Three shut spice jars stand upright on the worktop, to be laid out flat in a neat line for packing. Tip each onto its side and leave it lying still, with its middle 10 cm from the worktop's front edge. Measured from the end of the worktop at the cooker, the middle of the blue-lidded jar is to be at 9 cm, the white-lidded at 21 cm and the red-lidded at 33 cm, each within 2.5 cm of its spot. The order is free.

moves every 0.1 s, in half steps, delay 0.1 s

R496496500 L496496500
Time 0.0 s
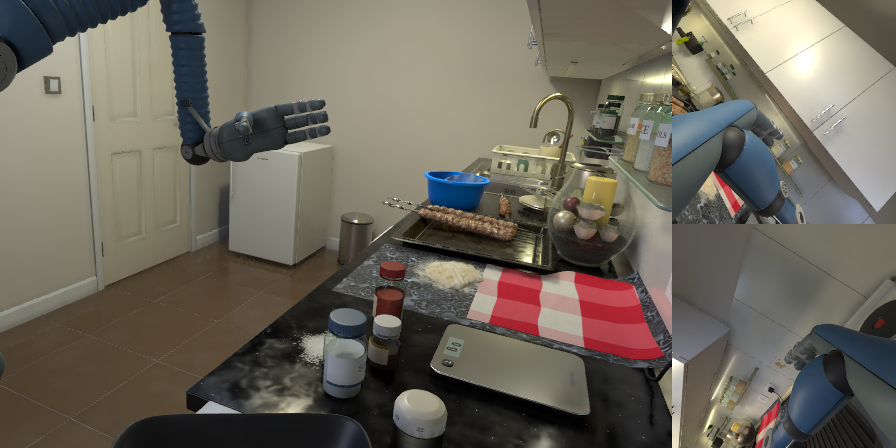C516 R468548301549493587587498451154t526483696i537667699m507668700r478668694e318502239 L474523516545484412416527452153t526517696i537333699m507332700r478331694e400447548

hold
Li502500500m501500500r500517502
Li503500500m502500500r500566490
R498498499 Li504500500m503500500r502593454
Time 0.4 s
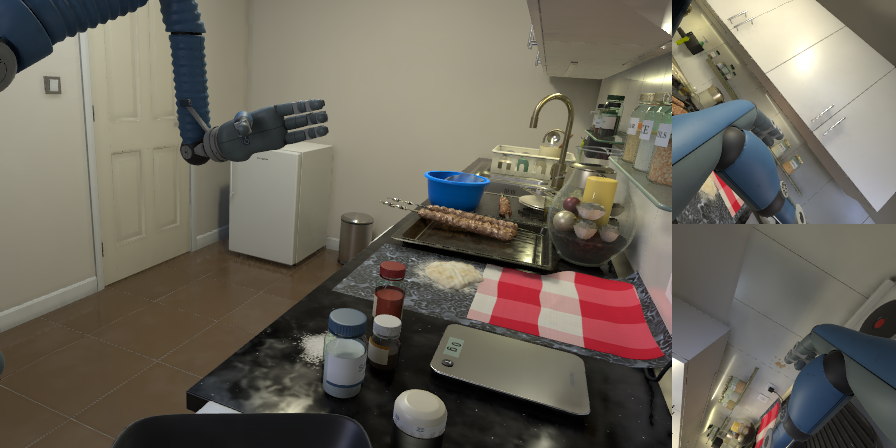C516 R468548302549493587587498451154t526483696i537667699m507668700r478668694e318502239 L473523516545484412416527452153t526517696i538333699m508332700r478344695e400447548

Lm503500500r504577417
Lr504534428
hold
Lr500500490
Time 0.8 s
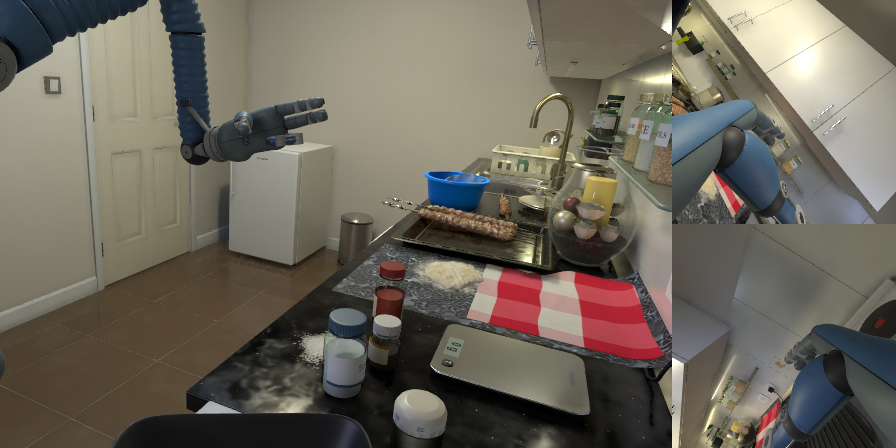C516 R469548302549493587587498451154t526483696i537667699m507668700r478668694e318502239 L474523516545484412416527452153t526518696i541333699m511332700r482435612e400447548

hold
L500498496502500501500r500500499
L506502487505500503500t500499500i500501501m500501500
L518508471512498508500t500491502i500513501m500509500
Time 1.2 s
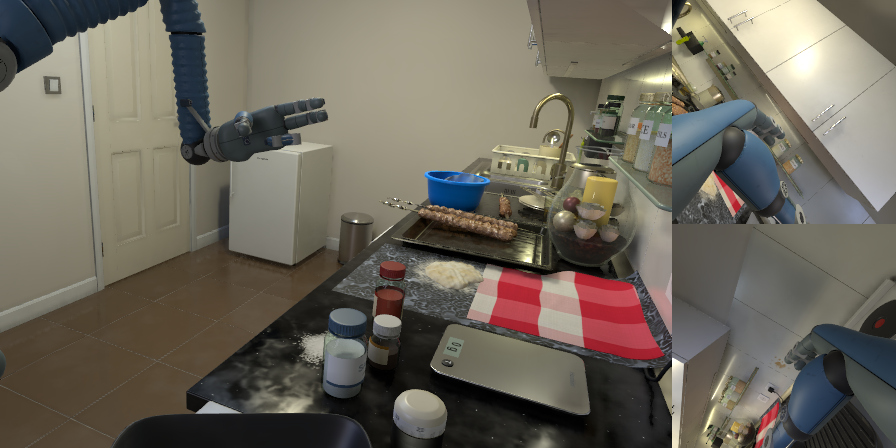C516 R468548302549493587587498451154t526483696i537667699m507668700r478668694e318502239 L474524516545484412416526453153t526518696i541333699m511332700r482435607e400447548

L531514455520498513500t500486502i500515501m500512500
L547522437528498520500t500486502i500511500m500512500
L558528423533498523500t500492500i500510499m500512500
L565534416536496525500i500511500m500512500
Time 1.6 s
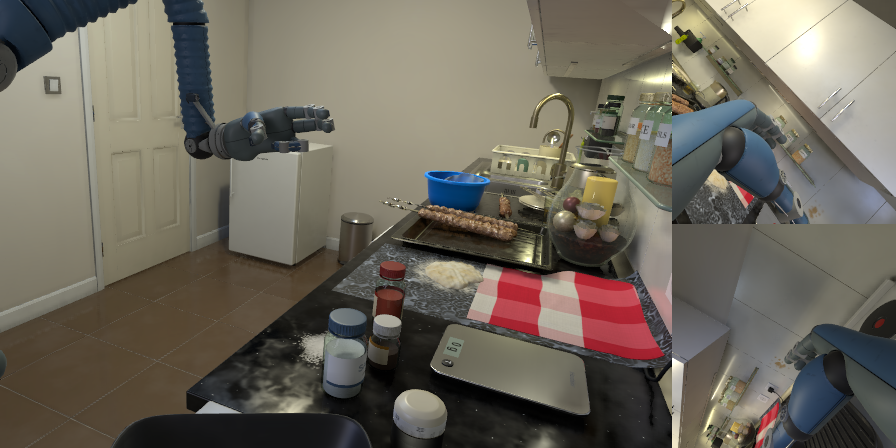C516 R469548302549493587587498451154t526483696i537667699m507668700r478668694e318502239 L480527509546496411415525455134t526506698i541348700m511344700r482435607e403443541

L567536413536496525500t500500498i500511500m500512500
R496496500 L567538413536496525500t500496498i500513500m500512500
L569538411536496525500t500490500i500512500m500512500
L569538411539496525500t500489500i500512500m500512500
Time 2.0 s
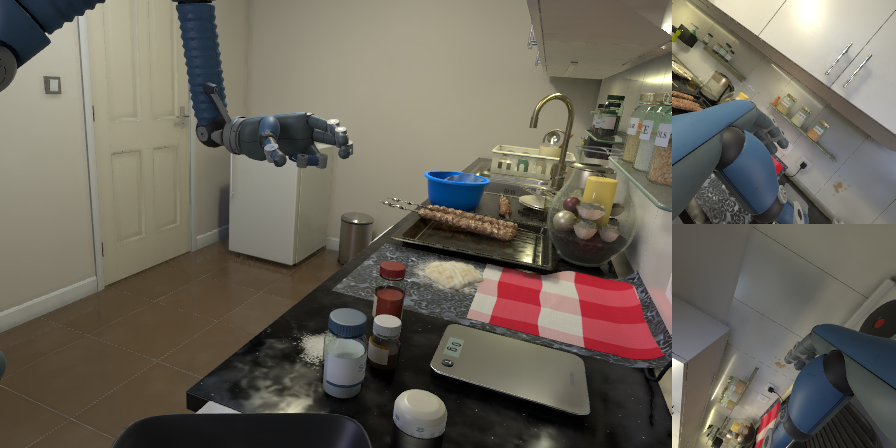C516 R469548302549493587587498451154t526483696i537667699m507668700r478668694e318502239 L494537491545524414411520459109t527498698i541365700m511362700r482435607e408434525

L569536411539494525500t500489500i500510500m500512500
L569536411539494525500t500489500i500505500m500505500
L569538411539494525500t500489500i500503500m500505500
L567538413539494525500t500489500m500503500e518482326
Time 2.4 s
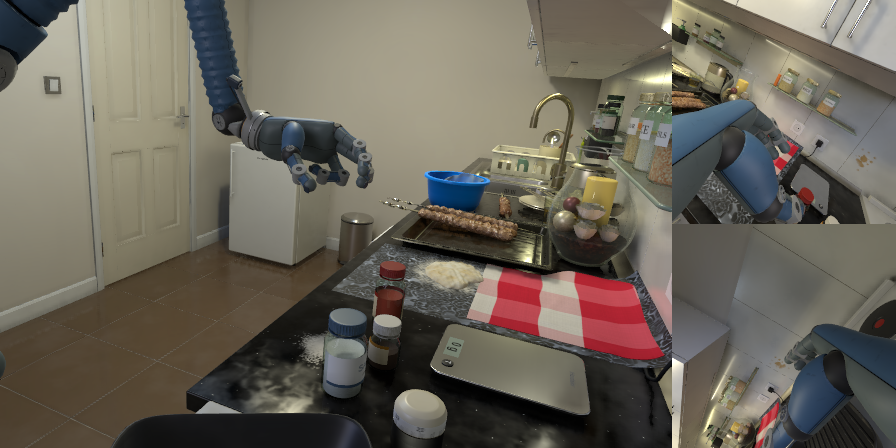C516 R469548301549493587587498451154t526483696i537667699m507668700r478668694e318502239 L506545478541546422409516461085t527486698i541376700m511374700r482435607e413427502

L564538415541494526500t500501500m500501500e511492322
L560534420541494526500t500495499i500505499m500505499r500500497e504500330
L554532426541494526500t500497500i500501500m500501500r500500499e498508342
L549530434540494523500t500495500
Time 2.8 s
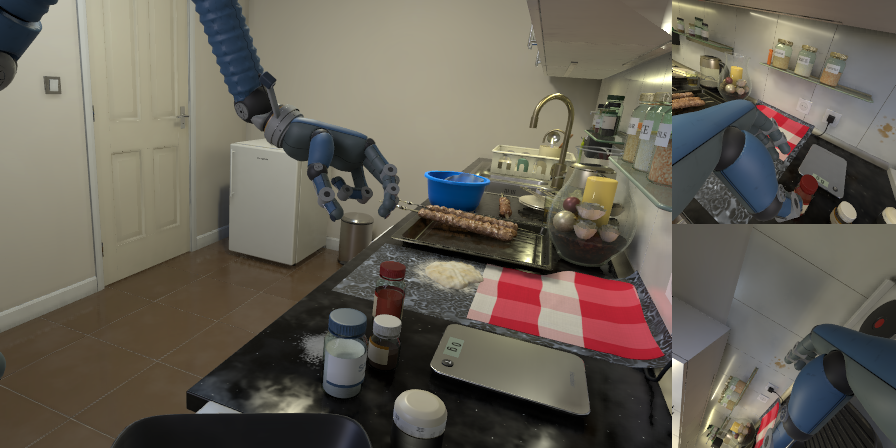C516 R469548301549493587587499451154t526483696i537667699m507668700r478668694e318502239 L519556462531572437408508463073t527478698i541379699m511378699r482435605e415424474

L542528441540494523500t500495500i500501500m500501500
L534524453538496522500t500498500i500499500m500499500r500500501
L525520464533496519500
L518512479527496513500m500499500
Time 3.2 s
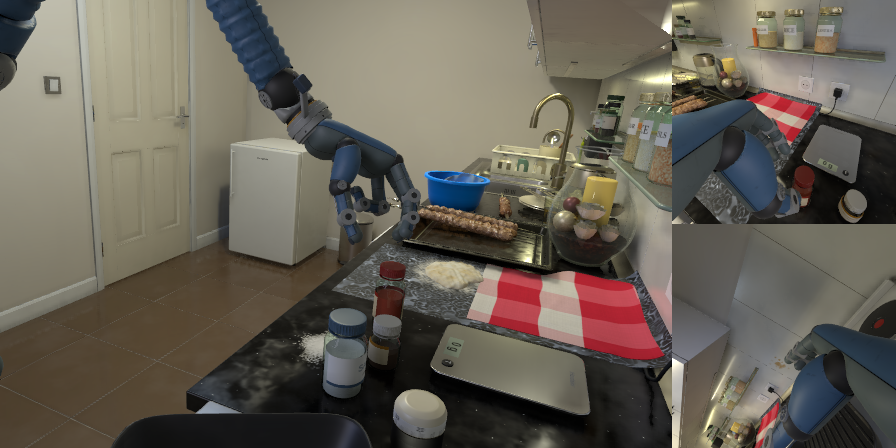C516 R468548301549493587587499451154t526483696i537667699m507668700r478668694e318502239 L526563452519588456408501462069t527473698i541379699m511378699r482435606e413424457

L510506488519498507500
L506500494512498503500
L501496498504500500500
L500496500
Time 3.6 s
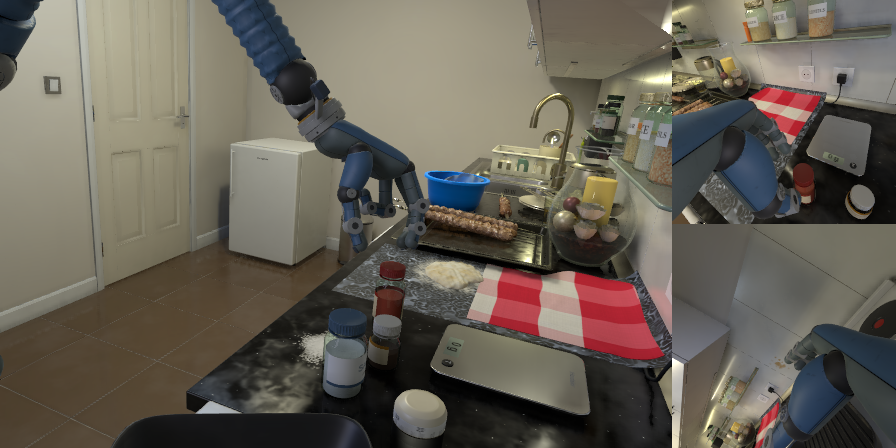C516 R468548301549493587587498451154t526483696i537667699m507668700r478668694e318502239 L528566450514594467408500460070t527473698i541378700m511377699r482435606e413425454

hold
hold
hold
hold
hold
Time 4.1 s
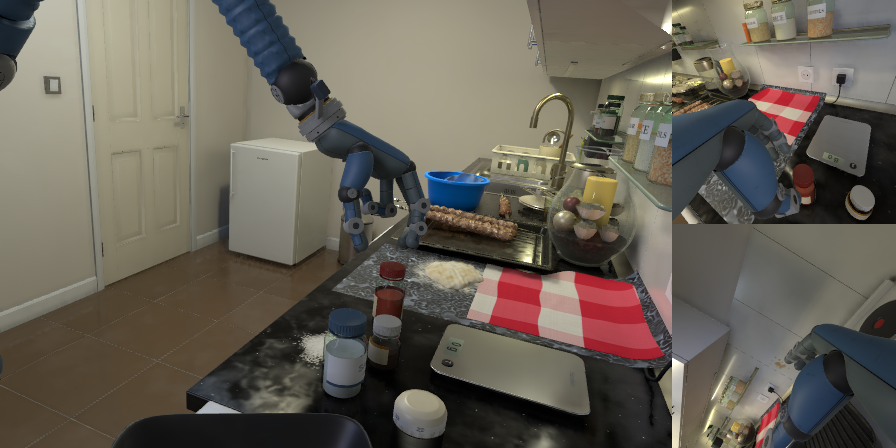C516 R468548301549493587587498451154t526483696i537667699m507668700r478668694e318502239 L528566450514593467408500461070t527473698i541378700m511377699r482435606e413425453

L493494503
hold
hold
hold
hold
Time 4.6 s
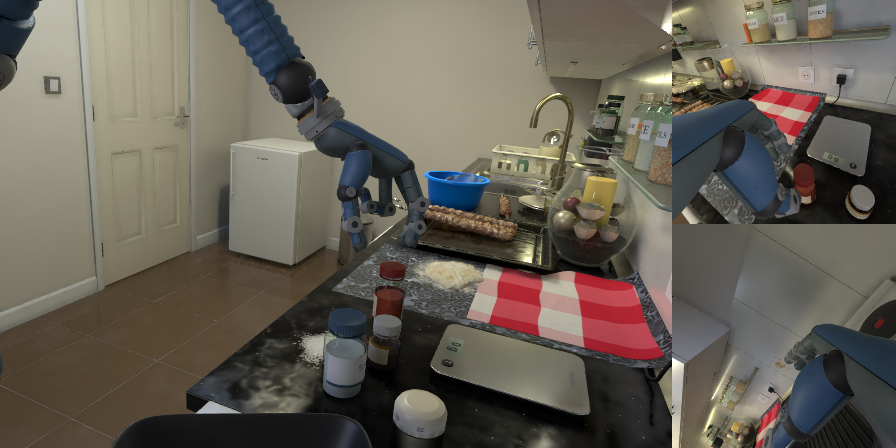C516 R468548301549493587587498451154t526483696i537667699m507668700r478668694e318502239 L528565450514593467408500461070t527473698i541378700m511377699r482435606e412424453

L499508497t500498500i500501500m500501500
L500520493t500492500i500503500m500503500r500500497
L502544485t500497500i500501500m500501500r499500500
L506562480t500492499i500504500m500504499r500500497
L507578474t500499500i500501500m500501500r500500502e544582426
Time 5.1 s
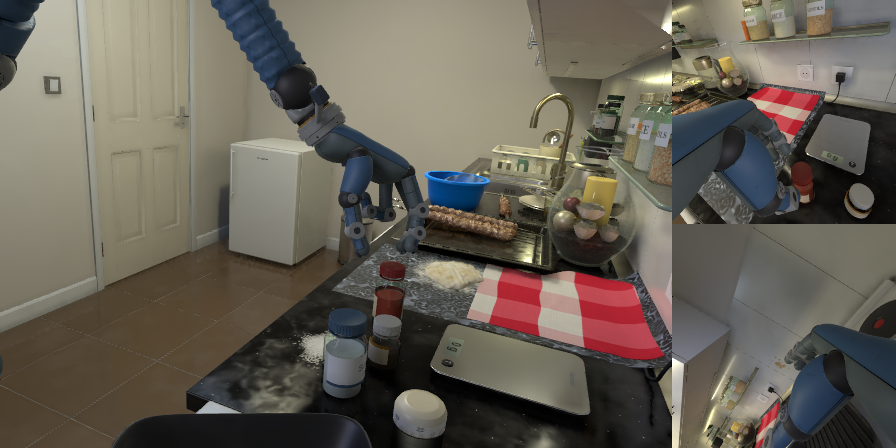C516 R468548301549493587587498451154t526483696i537667699m507668700r478668694e318502239 L528569449514593467408500461063t527468698i541380700m511379699r482435605e414427451

L510580473t500494499i500503500m500503500r500500498e541588424
L508572472t499503500i501500500m500501500r500500502e534584432
L507560478m500501500e529572447
L503540488e521554463
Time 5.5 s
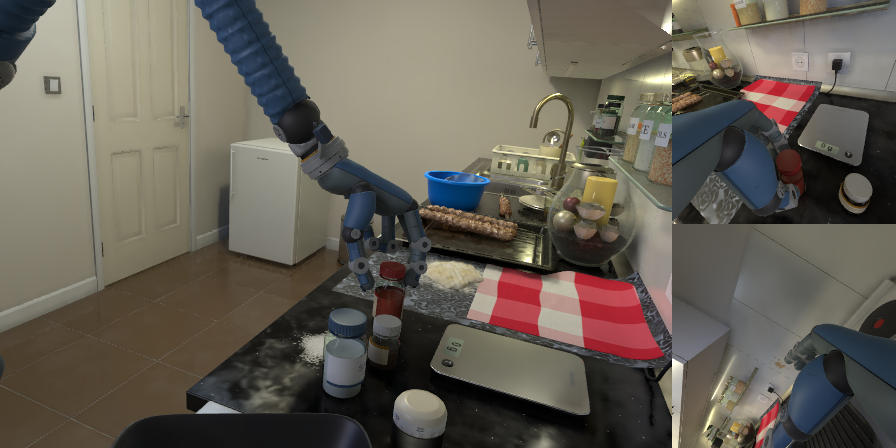C516 R469549301549493587587499451154t526483696i537667699m507668700r478668694e318502239 L530583444513593467408499461056t527464697i541382700m511382699r481435604e420440439

L502522494e515538476
Le509524489
hold
L497498501
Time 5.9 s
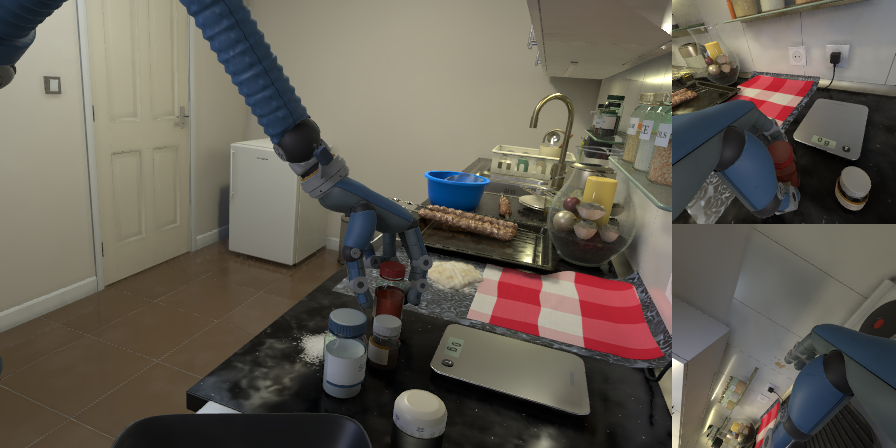C516 R468548301549493587587498451154t526483696i537667699m507668700r478668694e318502239 L531589442514593467408500461060t526468698i542382700m511382699r482435606e422446434

Lt500497500i500504500m500503500
L497498501t500489500i500512500m500511500
Lm500511500
Lt500490500i499512500m500511500
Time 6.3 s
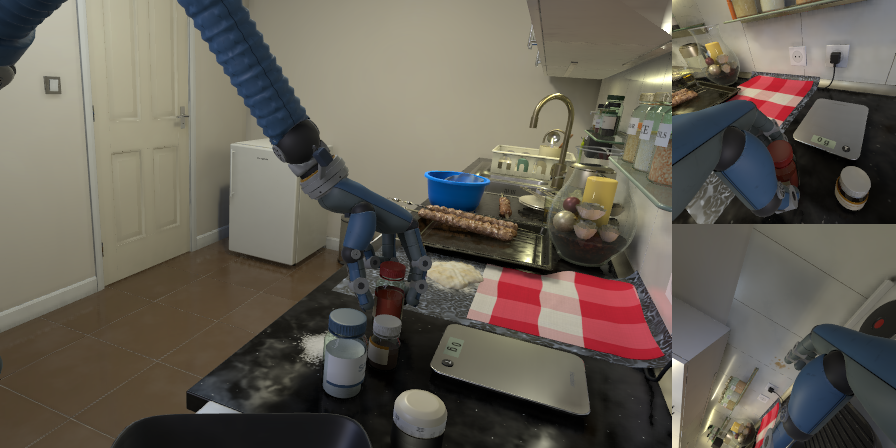C516 R468548301549493587587498451154t526483696i537667699m507668700r478668694e318502239 L531589442514593467408500461052t526464698i542386700m511386699r482435606e422446433

Lt500499500i499501500m500500499
Lt501490497i499504498m500503498r500500497
Lt502480495i499508497m500506497r500500495
Lt502478495i499510497m500509497
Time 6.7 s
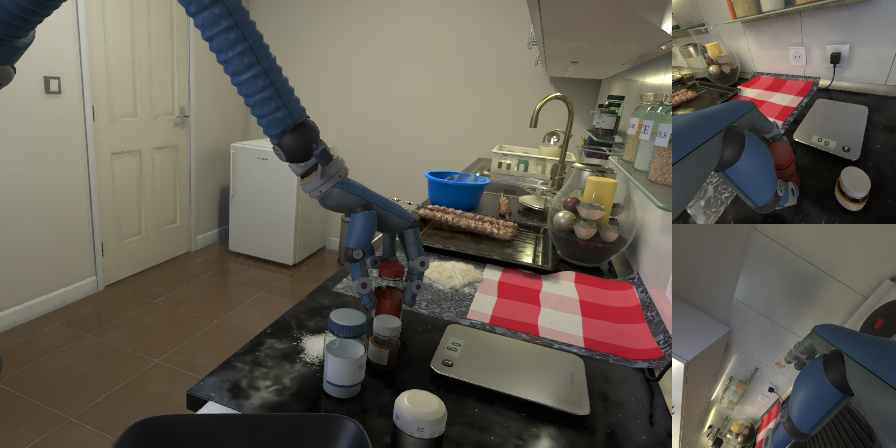C516 R468548301549493587587498451154t526483696i537667699m507668700r478668694e318502239 L531589442514593467408500461044t526461698i542391700m511391699r482435606e422446433

Lt502478495i498512497m500511497r500500495
L496488502502502497500r500500495
L494478501504506493500t501479495
L492462502509512489500r500499496
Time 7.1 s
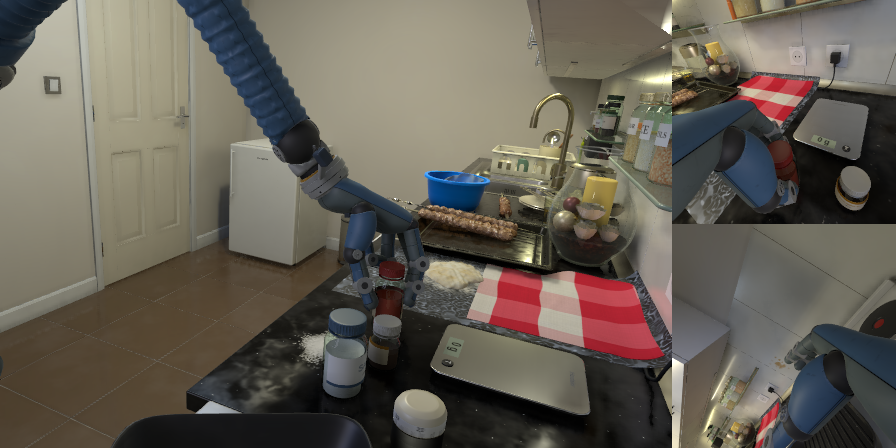C516 R468548301549493587587498451154t526483696i537667699m507668700r478668694e318502239 L531589442514593467408500461042t527459697i542391699m511391699r482435599e422446433

L490452501511516486500r500499496
L490454501510514488500
L490466501508510491500r500499496
L493482503505506496500
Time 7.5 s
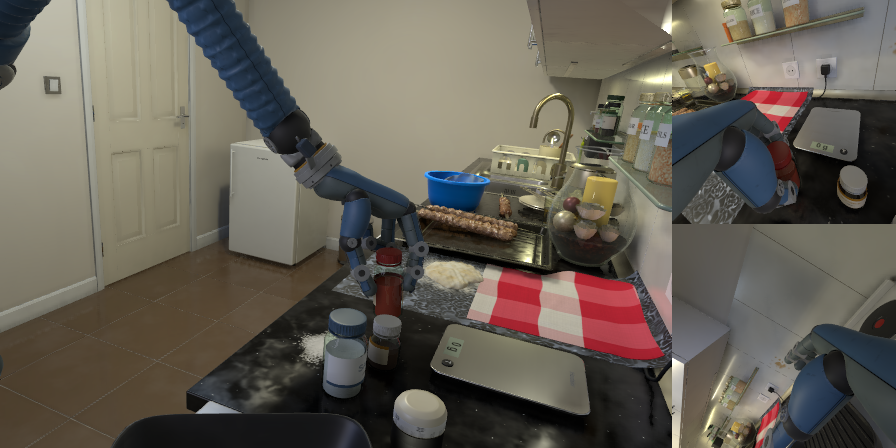C516 R468548301549493587587498451154t526483696i537667699m507668700r478668694e318502239 L530583442519594471406509468041t526459697i542392699m511392699r482434594e417446424

Li499511498r500498498
hold
Lr500498499
hold
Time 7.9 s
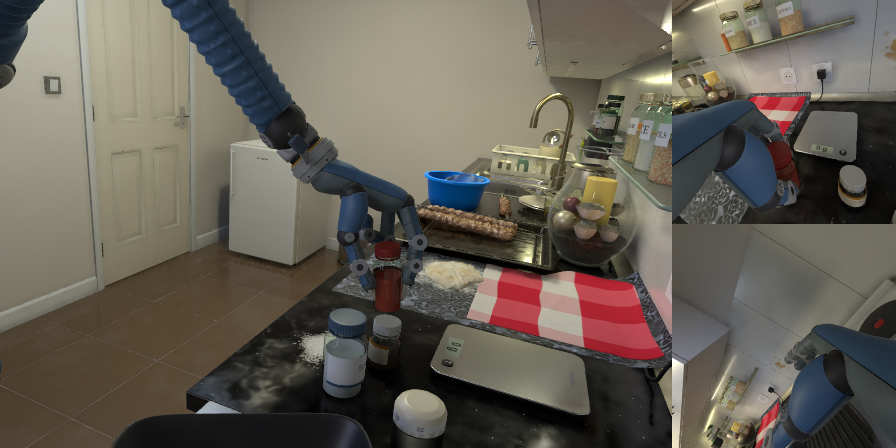C516 R468548301549493587587498451154t526483696i537667699m507668700r478668694e318502239 L530580442520594474405513472041t526459697i542392700m511392699r482432591e416445422

hold
L496496502501502498500
L494494501503506495500
L492492502509512489500
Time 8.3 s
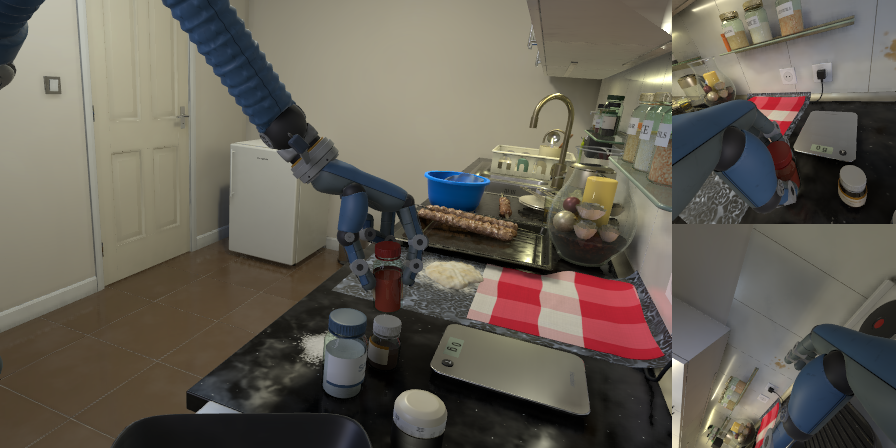C516 R468548301549493587587498451154t526483696i537667699m507668700r478668694e318502239 L530580443521594474405513473041t526459697i542392700m511392699r481431590e416445423

L490490501512518484500e499538461
L489490502517524480500e502534471
L486490503519526477500e509524489
L484492506521528475500e514516504
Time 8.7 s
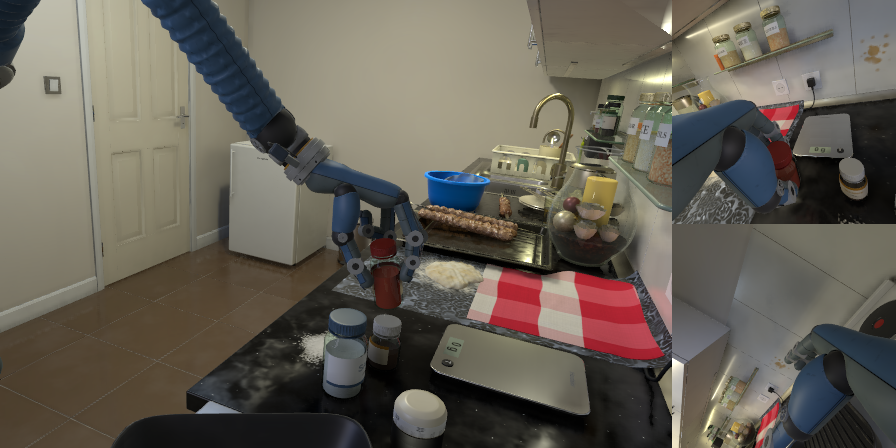C516 R468548301549493587587498451154t526483696i537667699m507668700r478668694e318502239 L529579443527594479404525486041t526459697i542392700m511392699r481431590e414450416

L484494506521528475500e520510517
L483498508521530475500e527508532
L482500510519530477500e532508539
L481500512519530477500e531522527
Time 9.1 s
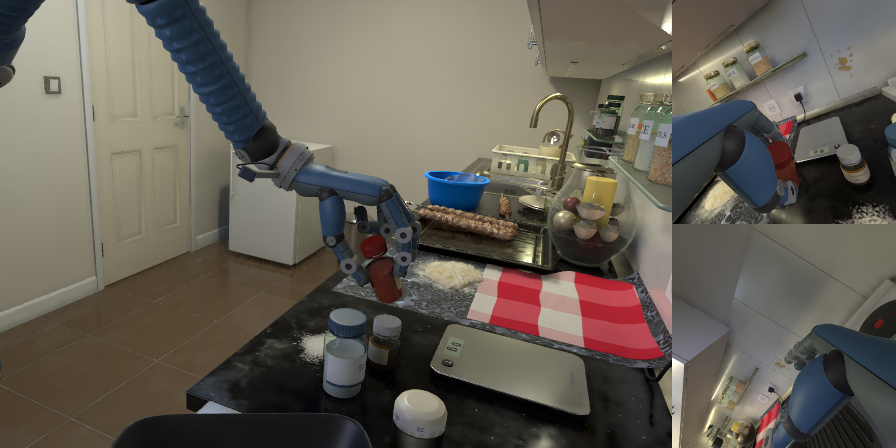C516 R468548301549493587587498451154t526483696i537667699m507668700r478668694e318502239 L527578444539591486408540505041t526459697i542392700m511392699r481431590e415451416

L481502512519530477500e529538511
L480506509519530477500
L481506512519530477500
L481508512519530477500
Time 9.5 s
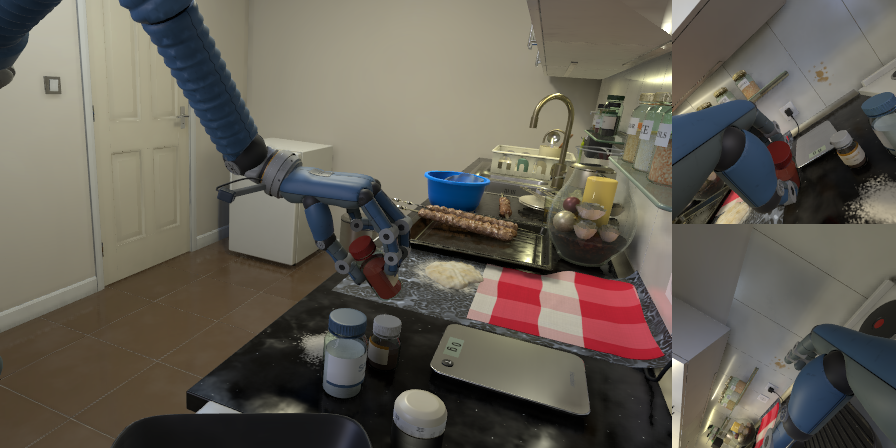C516 R468548301549493587587498451154t526483696i537667699m507668700r478668694e318502239 L524578446551586490419551529041t526459697i542392700m511392699r481431590e419456418

L480510513519528477500
L480512513518528476500
L480512513518530476500
L481514514521530475500
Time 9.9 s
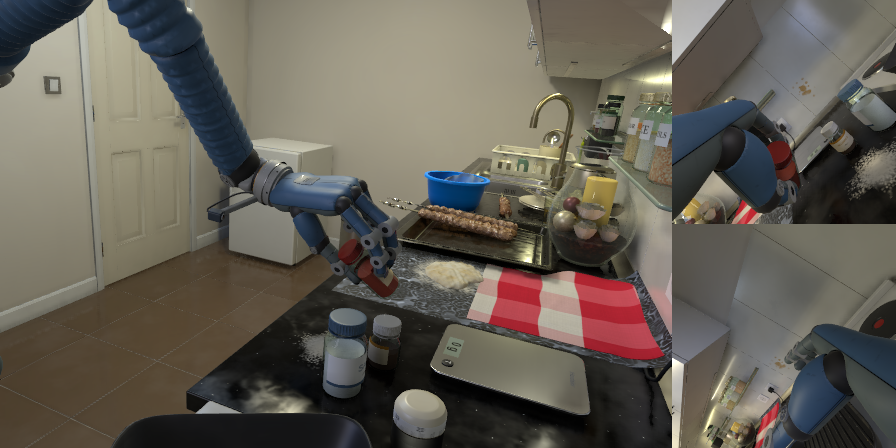C516 R468548301549493587587498451154t526483696i537667699m507668700r478668694e318502239 L521579448563577491437558552041t526459697i542392700m511392699r481431590e423466417

L481514514521530475500
L481516514519530477500
L480516516519530477500e525580509
L481518514519530477500e525582513
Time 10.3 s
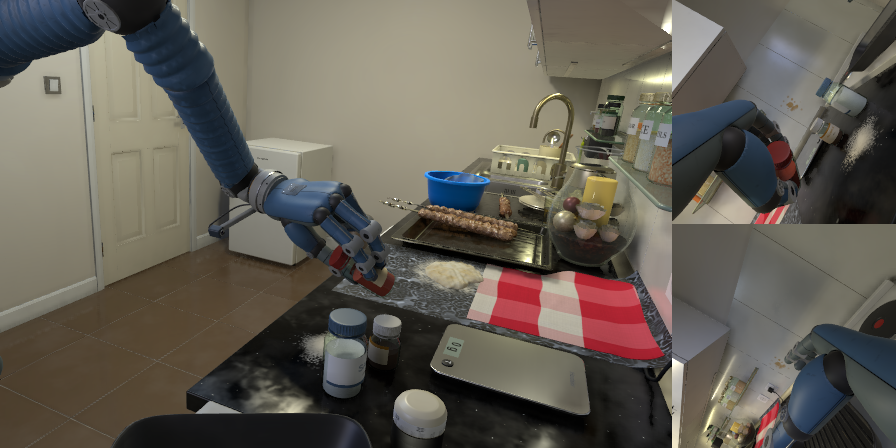C516 R468548301549493587587499451154t526483696i537667699m507668700r478668694e318502239 L518581450573567488458558570041t526459697i542392700m511392699r481431590e428477419

L481520514521528475500
L484520514519528474500
L484520514521528475500
L486518515521530475500
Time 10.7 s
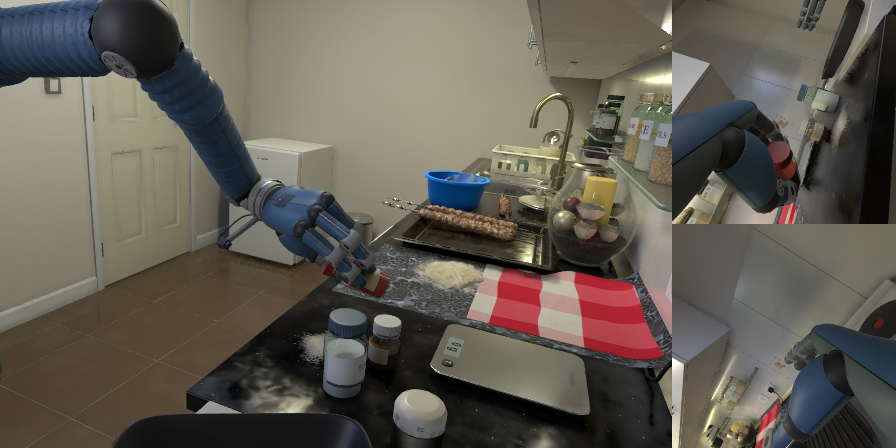C516 R468548301549493587587498451154t526483696i537667699m507668700r478668694e318502239 L516584451580557482482552583041t526459697i542392700m511392699r481431590e432491421

L487518513521530475500e518564528
L487520513521528475500e523538543
Re516504505 L488520511521528475500e533498568
L491518511521528475500e536474585
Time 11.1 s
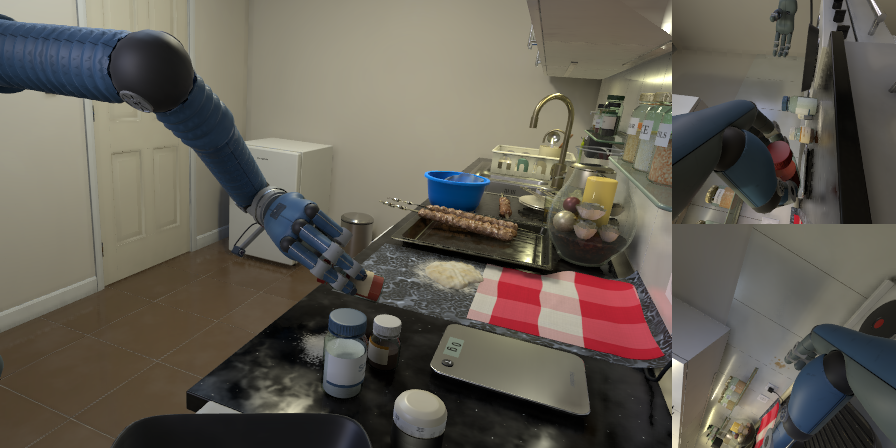C516 R468548301549493587587499451154t526483696i537667699m507668700r478668694e318502239 L514588453585546474506541591041t526459697i542392700m511392699r481431590e435502426

L492516509521530475500e534474588
L493518507521530478500e524486570
Re513506506 L493520507519528481500e518502554
L497520505516522486500e514510542
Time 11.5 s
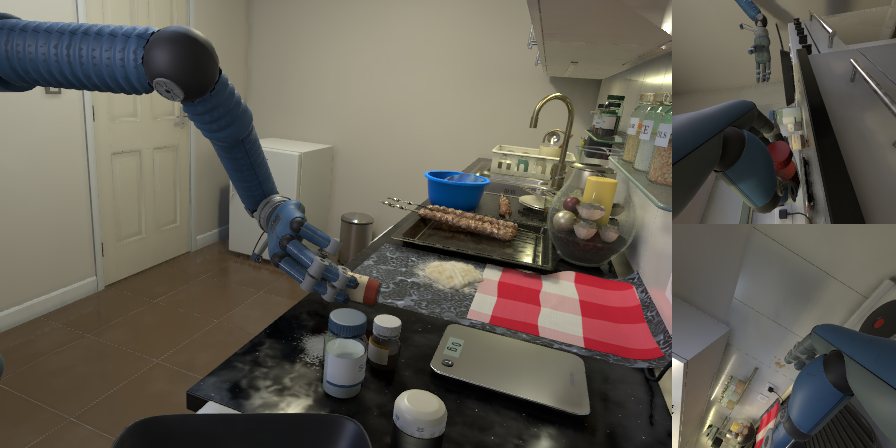C516 R468549301549493587587499451154t526483696i537667699m507668700r478668694e318503239 L513592454586536464528525593041t526459697i542392700m511392699r481431590e441499440

L498522503512516489500e510518530
L496526502508510495500e507514523
L496524502506504499500e507512523
L497510501e506500520
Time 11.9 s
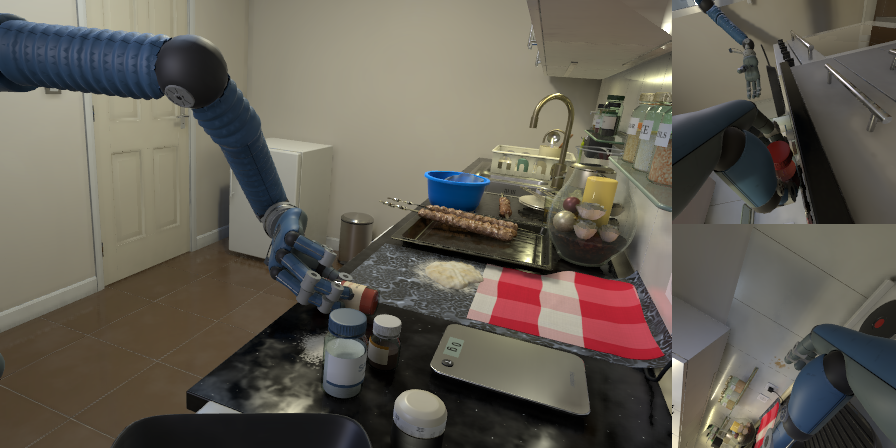C516 R468549301549493587587499451154t526483696i537667699m507668700r478668694e318502239 L513597454585532458539516591041t526459697i542392700m511392699r481431590e443501446

L497504501502500501500t501484497i499508498m499507498e504492517
L497500501t500494499i500503499m500503499
Lt500501500i500499500m500499500
Lt500502500i500498500m500498500
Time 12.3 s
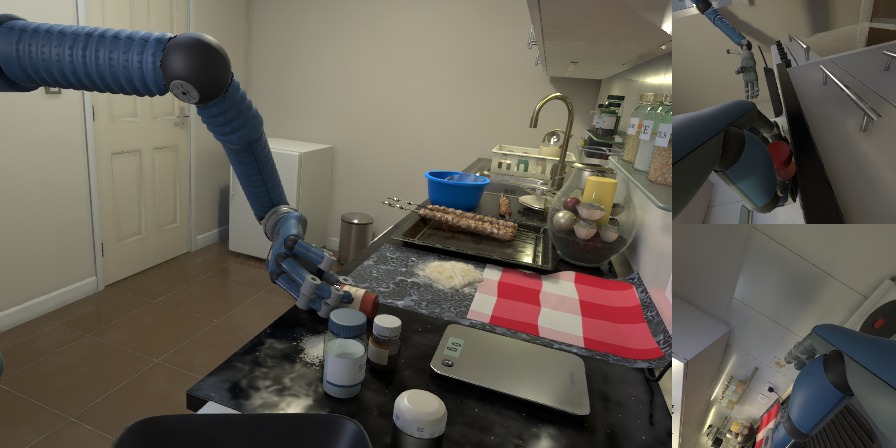C516 R468549301549493587587499451154t526483696i537667699m507668700r478668694e318502239 L513598454585532458539516591042t526460698i543392700m511391699r481431590e443500449

Lt500503500i500497500m500497500
Lt500504500i500496500m500496500
Lt500510500i499488500m500490500r500503507
Lt500508500i499491500r500502508
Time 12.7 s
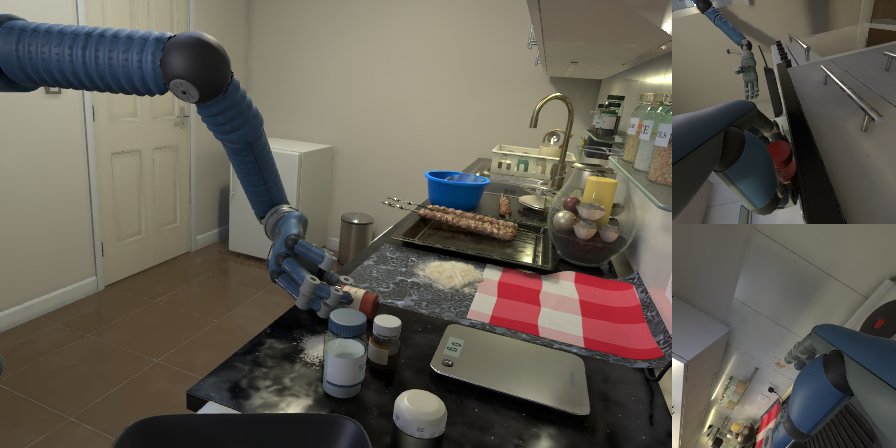C516 R468548301549493587587498451154t526483696i537667699m507668700r478668694e318502239 L513598454585533458539516591051t526464698i543387700m511387699r481431590e443499449

Lr500502508
Lr500501509
Lr500502508
hold
